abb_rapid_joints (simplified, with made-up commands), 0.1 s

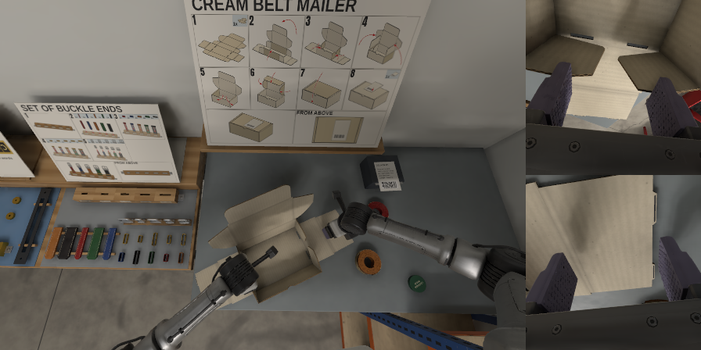R joints 15 50 -65 100 39 -62 35, 305 -291 31, -1 3 -100, 28 -96 -3, 83. L joints -4 18 -56 115 8 -98 -15, 204 49 97, -2 -1 -100, -96 -27 2, 76. Torso joints 584. Base. Head -8 69. Camera 216 -8 887, 36 -5 -93, -14 -99 0
T_ROB_R: MoveAbsJ [14.9,50.5,-65.2,100.0,39.4,-61.8,35.3], v10, fine, tool0;
T_ROB_R: g_MoveTo 82.8;
T_ROB_L: MoveAbsJ [-4.0,18.3,-55.9,115.1,8.0,-97.5,-15.5], v10, fine, tool0;
T_ROB_L: g_MoveTo 76.0;
Set_torso [583.9];
Set_base [0.0,0.0,0.0];
Set_head [-8.0,68.8];

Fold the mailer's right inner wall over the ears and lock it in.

T_ROB_R: MoveAbsJ [14.9,50.5,-65.2,100.1,39.3,-61.8,35.3], v10, fine, tool0;
T_ROB_L: MoveAbsJ [-3.9,18.3,-55.8,113.9,8.4,-96.7,-15.8], v50, fine, tool0;
T_ROB_L: g_MoveTo 48.5;
Set_base [-0.1,0.1,0.0];
